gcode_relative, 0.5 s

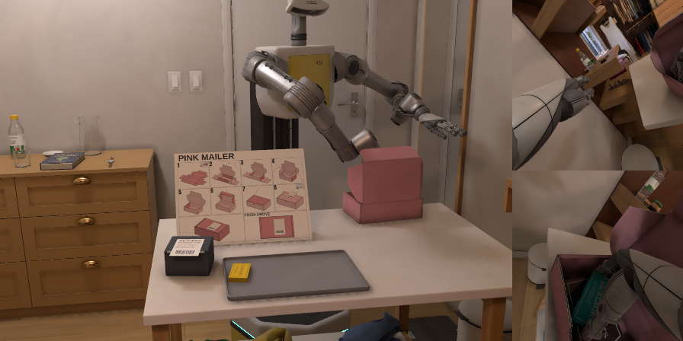R 544 31 49, 0 0 -100, 92 39 0, 104, tips 8 -17 130, 25 105 137, 7 102 136, -11 102 132. L 497 339 193, 37 -5 -93, -92 13 -38, 40, tips 30 -104 101, 29 -155 104, 4 -165 111, -19 -156 105. Base. Camera 1749 -1401 633, -79 55 -25, 58 82 -2

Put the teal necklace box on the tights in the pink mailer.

T1 G91 G1 X-0.4 Y0.4 Z-13.3 A0.0 B0.0 C0.0 S88.9
T2 G91 G1 X0.0 Y0.0 Z0.0 A0.0 B0.0 C0.0 S39.5
